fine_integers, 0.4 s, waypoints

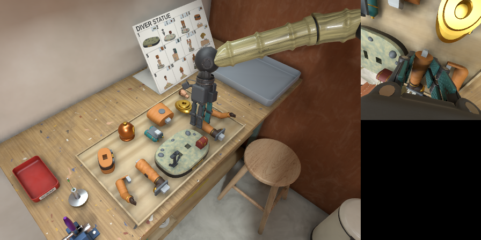R 762 -216 44, -18 23 -96, 3 -97 -23, 37. Base. Camera 373 309 725, 47 -50 -73, -71 -71 3
76197,-21643,4441,-28959,-782,2558,3724,0,0,0

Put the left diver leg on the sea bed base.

75300,-20991,10864,-31638,2826,1520,0,2,1,0
